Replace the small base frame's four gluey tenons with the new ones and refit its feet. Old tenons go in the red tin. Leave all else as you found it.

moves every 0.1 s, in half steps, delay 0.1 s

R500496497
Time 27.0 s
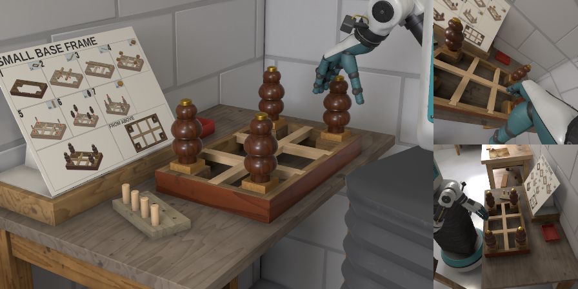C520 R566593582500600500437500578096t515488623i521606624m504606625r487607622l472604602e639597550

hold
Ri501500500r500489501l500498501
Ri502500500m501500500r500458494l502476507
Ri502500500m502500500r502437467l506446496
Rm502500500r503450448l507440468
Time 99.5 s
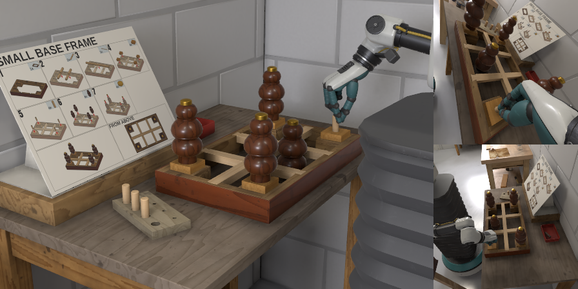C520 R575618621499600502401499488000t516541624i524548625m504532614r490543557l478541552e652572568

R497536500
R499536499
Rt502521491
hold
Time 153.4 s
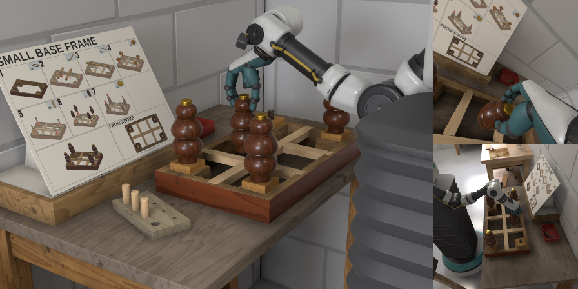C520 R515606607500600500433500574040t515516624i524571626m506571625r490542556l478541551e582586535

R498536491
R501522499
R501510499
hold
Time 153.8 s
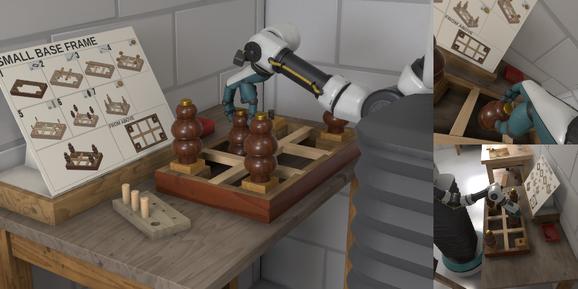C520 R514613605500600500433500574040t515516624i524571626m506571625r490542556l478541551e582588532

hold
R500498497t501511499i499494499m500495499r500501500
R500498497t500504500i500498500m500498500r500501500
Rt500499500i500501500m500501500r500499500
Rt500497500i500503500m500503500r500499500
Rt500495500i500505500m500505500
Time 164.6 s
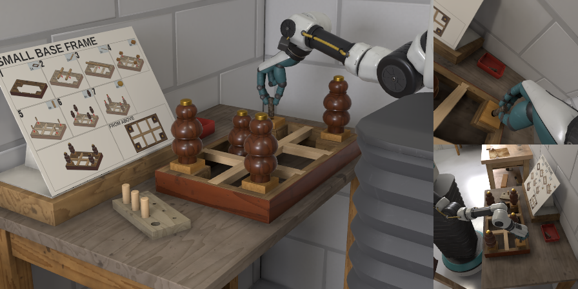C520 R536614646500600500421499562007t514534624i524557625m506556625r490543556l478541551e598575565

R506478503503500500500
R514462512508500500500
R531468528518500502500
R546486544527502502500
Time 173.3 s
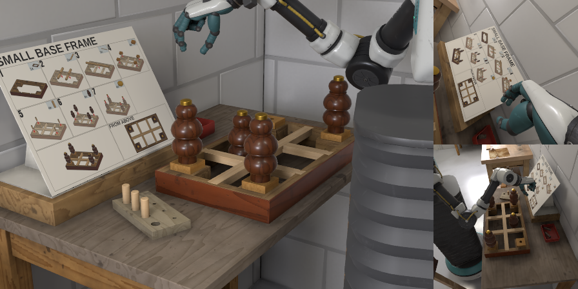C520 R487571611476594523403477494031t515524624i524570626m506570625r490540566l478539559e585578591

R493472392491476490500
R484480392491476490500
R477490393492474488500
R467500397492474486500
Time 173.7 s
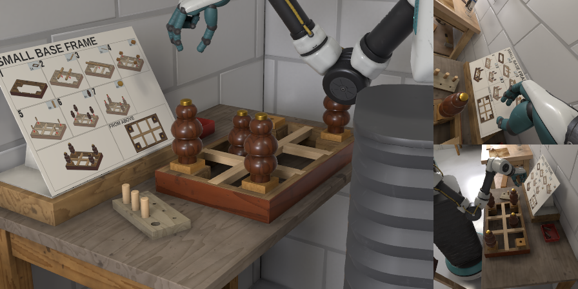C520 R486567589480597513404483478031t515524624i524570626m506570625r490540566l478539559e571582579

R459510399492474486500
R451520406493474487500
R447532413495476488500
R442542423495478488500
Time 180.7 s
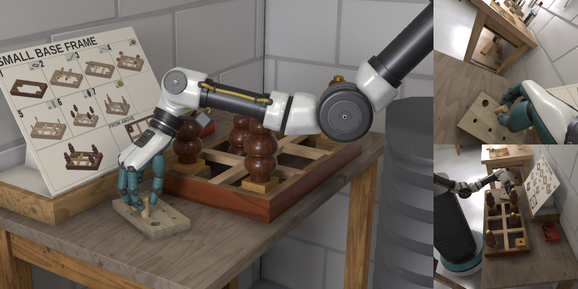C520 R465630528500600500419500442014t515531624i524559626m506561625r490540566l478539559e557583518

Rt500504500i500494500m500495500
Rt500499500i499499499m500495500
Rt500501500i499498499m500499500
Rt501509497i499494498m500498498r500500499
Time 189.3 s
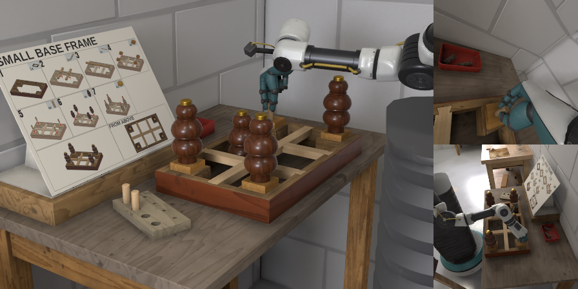C520 R535617646500600500472500596006t514535624i524553625m505558625r490543556l478542551e609574576

Rt501515495m500489495
Rt501511497i499495498m500492497
Rt500503499i500499499m500498499
Rt500499500i500501500m500501500
Rt500497500i500504500m500503500
Rt500495500i500506500m500505500r500500501
Rt501494500i500511500m500505500r500499502l500500503
Rt501498500i499508500m501504500r500498506l501498505
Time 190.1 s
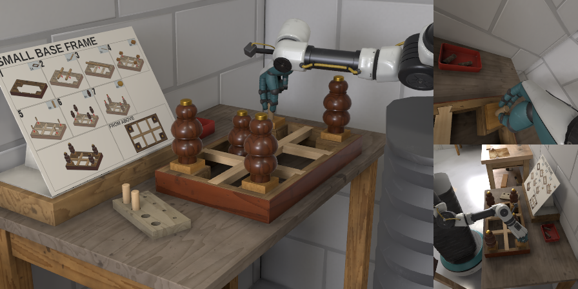C520 R535618646500600500472500596013t514531624i525557625m505561625r490543556l478542551e609574576

Ri499504500m501501500r500499504l500499503
R502492496r500497504l501498504
R503480494r500498503l501499504
R503466494t500501500i500498500r500500505l501499504
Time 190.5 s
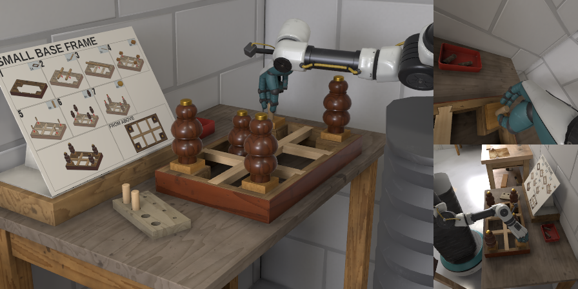C520 R535618646500600500472500596020t515529624i524564625m506564625r490541561l478540556e609574576

R503462494t500505499m500497499r500501503l500500502
R502466496t500503501i500495500m500495500r500501502l500500501
R500476497t500503501m500495500
Rt500502501i500495500m500496500
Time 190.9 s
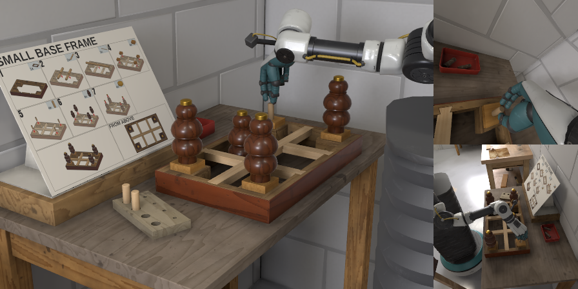C520 R535611645500600501472500596014t515532624i524562625m506562625r490540566l478539560e612571579

Rt500505500i500495500m500495500
R501498499t500505500i500495500m500495500
R501500499t500505500i500495500m500495500
R500502497t500505500i500495500m500495500
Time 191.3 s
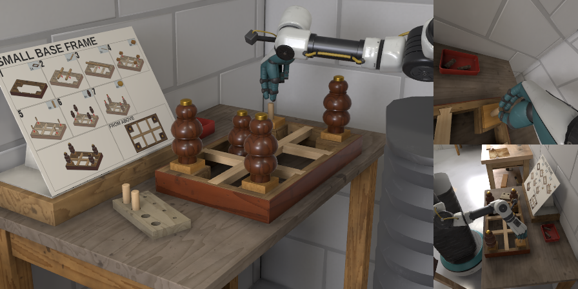C520 R535610645500600500472500596004t515536625i524556625m506556625r490540566l478539560e612570579

R500502497t500505500i500496500
R500504497t500506498i499497499m500497499
R500506497t501513495i498493497m499494497r500500497l501500498
R500510497t502520492i497490496m499490495l501500497
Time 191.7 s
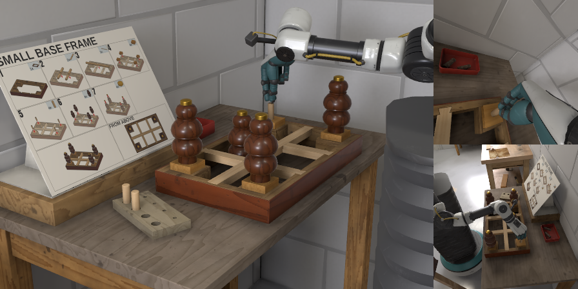C520 R535611646500600500472500596000t515541625i524551626m506551626r490540566l478539560e612571579

R501510499500502500500t501511496i499494498m500495497r500500497
R503512497t500503500i500498500m500499500r500500497l501501497
R504516496t500503499r500500497
R503520497t500507498i498496499m500498500r500501498l500500498
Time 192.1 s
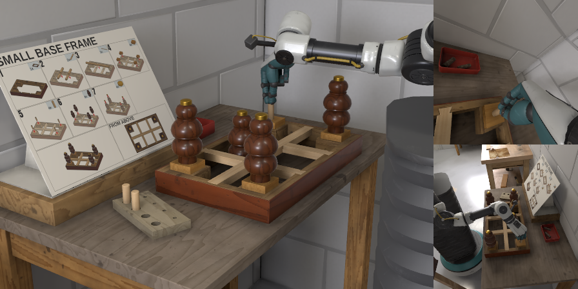C520 R535613646500600501473499596000t515543624i524550626m506549624r490540562l479539556e611572578

R501524499t501512495i498494497m500497499l500501499
R501526499t502516494i498493497m500496498r500501499l500501499
R501526499t502517493m499495498r500501498l500501499
R502524496499500499500t502520491i497491496m499494497l500500498
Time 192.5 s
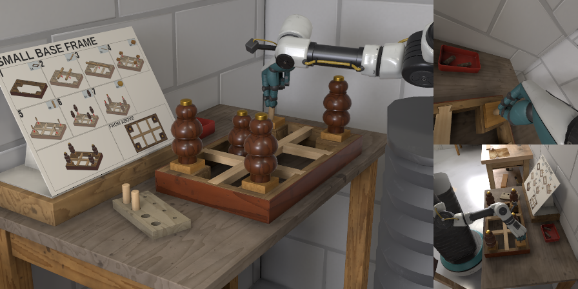C520 R536616646500600501473499596000t515542624i524549625m506548623r490541560l479541554e611573577

Rr500501498l500500498
R503516497t502520491m500493497r500501498l500501498
Ri497491496
Rr499501498
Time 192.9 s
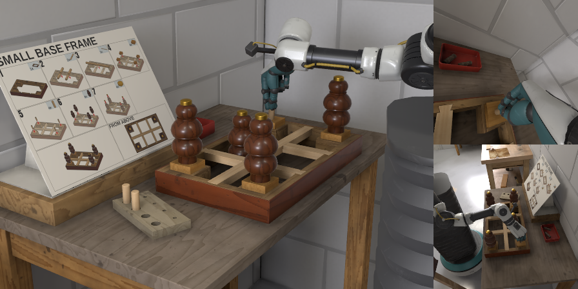C520 R536617645500600501473499596000t515544624i524549625m506547623r490542558l478541552e610573576

R501512499l500500499
R501516499
R503524500
R504528499
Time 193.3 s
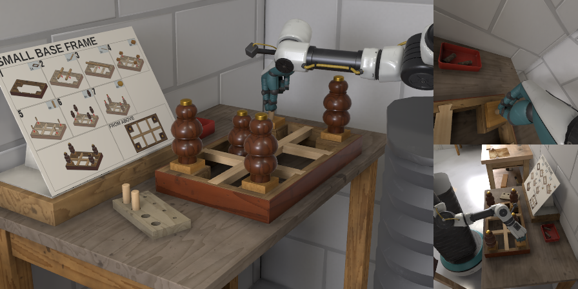C520 R536618646500600501473499596000t516543624i524549625m507547623r490543556l478542551e610574576

R507534499
R508540500
R508542500
R507544499
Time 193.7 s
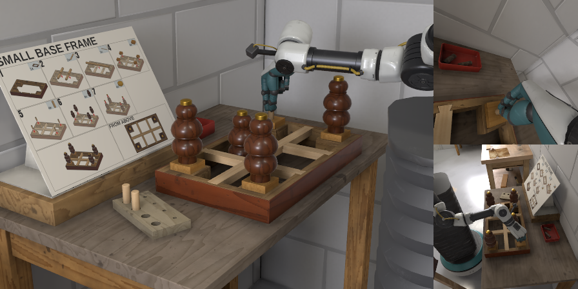C520 R536618646499600502472498596000t516544624i524549625m507547623r490543556l478542551e610574576

R506546500
R506548500
R507548502
hold
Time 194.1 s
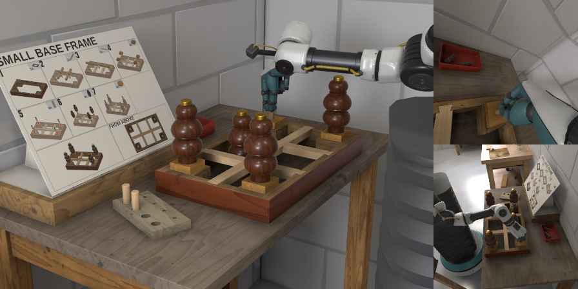C520 R535618646499600502472498596000t516544624i524549625m507546623r490543556l478542551e609574575

R508548500
hold
hold
R507524502
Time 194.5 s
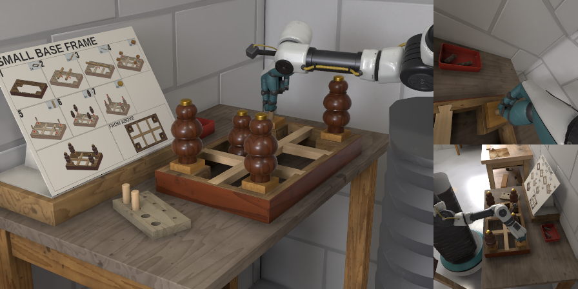C520 R535618646499600502472498596000t516544624i524549625m507546623r490543556l478542551e609574575

R504498502
R501476501t500508496i499499499m499502500r500499502l501499501
R500456500t499502499i499501499m499505501r500498506l501499503
R499452496t499482501i500517501m500518502l501498507
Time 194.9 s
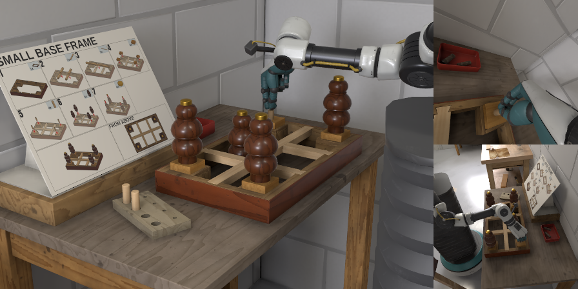C520 R536616647500600500473501596000t516544623i524551625m507549624r490542557l478541551e610573577

R499466493t499469501i500528500m501526501r500499507l500499505
R500482494t499460501i501532501m500537501l500499502
Rt500469500i499530499m499531500r500499503l500500502
Rr500500502
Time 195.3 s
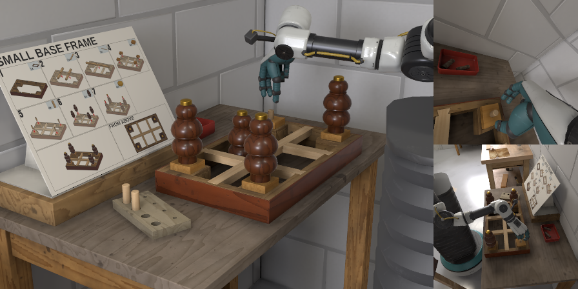C520 R536610646500600500473500596057t515510625i525582626m507583626r490540565l478539557e611570579

hold
Ri500503500m500503500l501500501
hold
hold
hold
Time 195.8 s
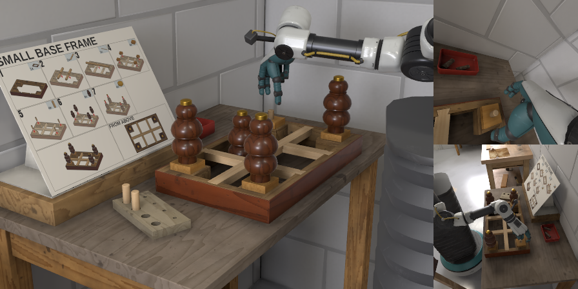C520 R535610646500600500473500596083t515498624i524596625m506596626r490540566l479539559e611570579

R492490480
R483484461
R473478441
R466474428
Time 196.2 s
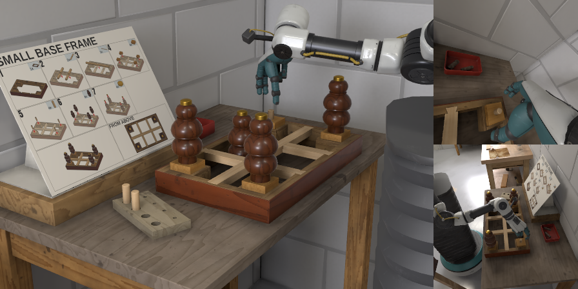C520 R533609641500600500473500596083t515498624i524596625m506596626r490540566l479539559e611571578

R459472418
R457472412
R457474409
R458476413
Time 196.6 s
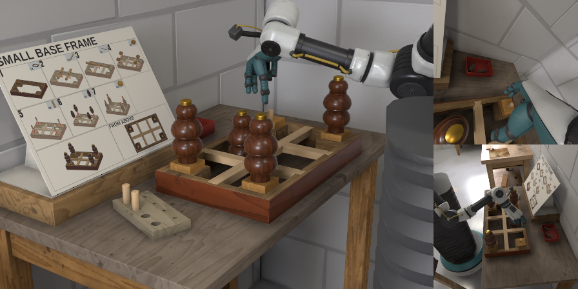C520 R525603624500600500473500596083t515498624i524596625m506596626r490540566l479539559e604579571

R462482421
R467490432
R476500451
R486506467
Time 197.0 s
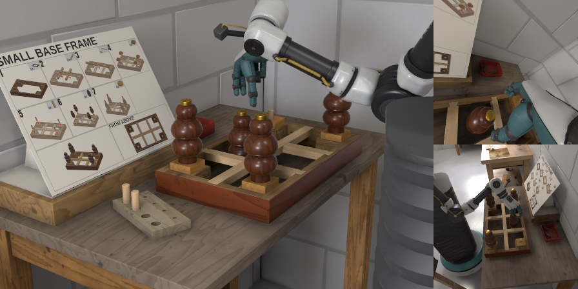C520 R517601608500600500473500596083t515498624i524596626m506596626r490540566l479539559e592587558

R495506483
hold
hold
hold
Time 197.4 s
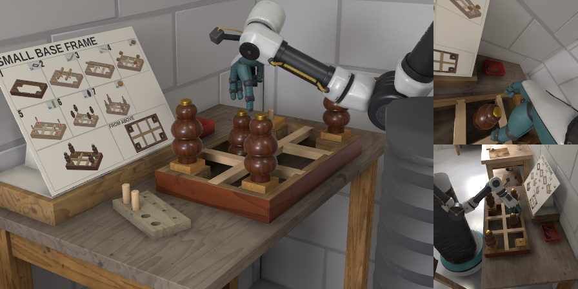C520 R516602606500600500473500596083t515498624i524596626m506596626r490540566l479539559e589589554

hold
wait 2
R503518497
R504540499
R504564499
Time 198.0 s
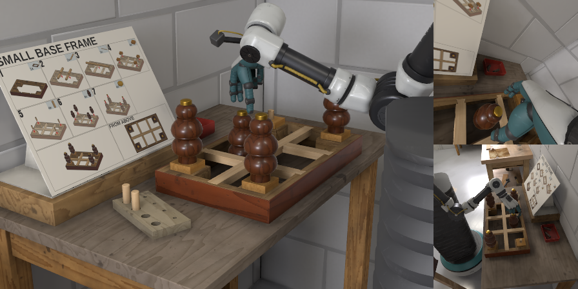C520 R516605606501600500473500596083t515498624i524596626m506596626r490540566l479539559e590589553

R503574497
R502572496
R500556497
R500534497
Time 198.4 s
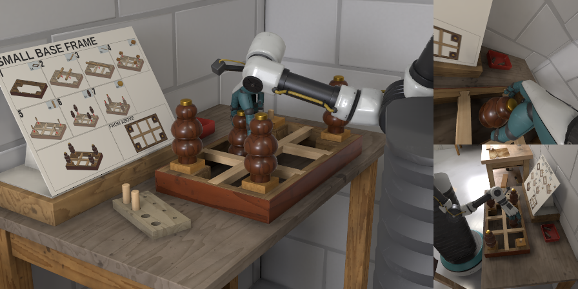C520 R516620606501600500473500596083t515498624i524596626m506596626r490540566l479539559e594592549

R500518497
R501506499
hold
hold
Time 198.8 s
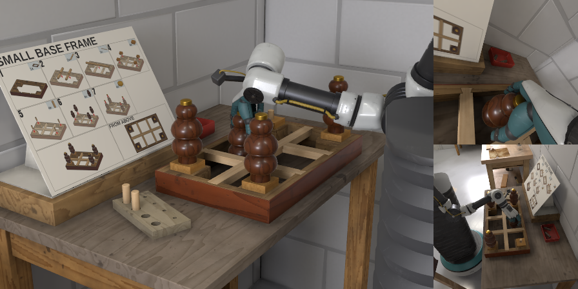C520 R516624606500600500473500596083t515498624i524596626m506596626r490540566l479539559e594593548

Rt500505500i500496500m500495500
hold
Ri500496500m500495500
Rt500504500i500496500m500495500
Rt500504500i500495500m500495500
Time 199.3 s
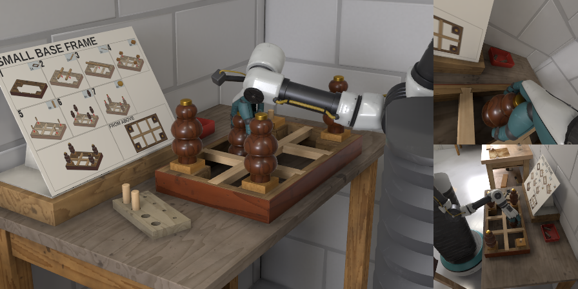C520 R516624606500600500473500596074t515503625i524592625m506591626r490540566l479539559e595593548

Rt500504500i500495500m500495500
Rt500504500i500495500m500495500
Rt500499500i500495500m500495500
Ri500495500m500495500
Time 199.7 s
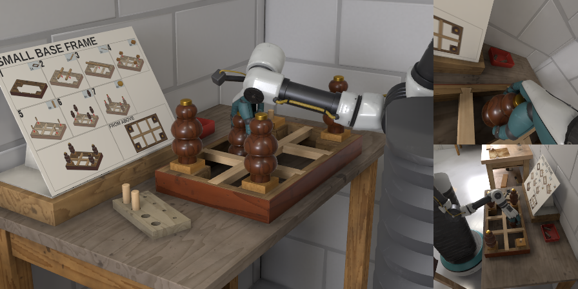C520 R516624606500600500473500596064t515506624i524586625m506585626r490540566l479539559e595593548

Ri500501500m500495500
Rm500495500
R500496497t500502500i500499500m500499500
Rt500509500i500495500m500497499r500500499
Rt500517499i499491499m500494498r500500497l500500497
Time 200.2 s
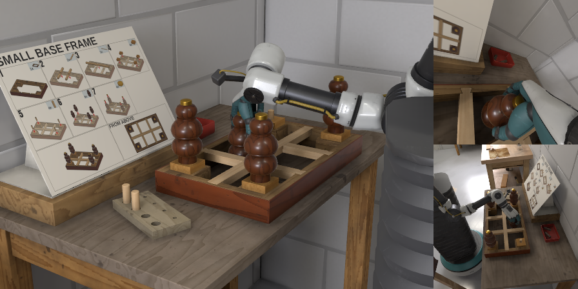C520 R516624606500600500473500596063t515504624i524584626m506580626r490540566l479539559e595593548

Rt501521499i499490499m500491498
R500490497t501519499m500491498r500500497
R500482497t501520498i499489499m500489497r500500497l501501498
R501470499l501501498
R501460499m500489498r500500497l501501498
